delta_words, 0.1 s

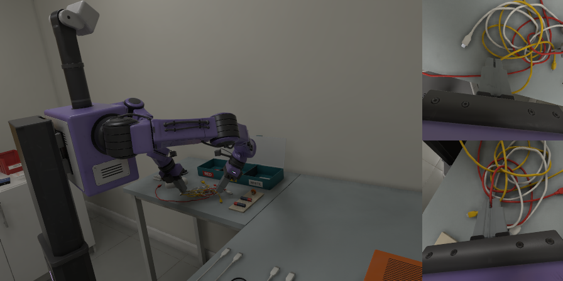R -25 530 1143, -60 80 -2, -3 0 100, 3. L -183 519 1161, 33 91 23, 87 -20 -45, 1. Base. Camera 573, -3 26 96, 99 12 0

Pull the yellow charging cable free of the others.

R right 0 close 3 L down 2 close 1 B500500500
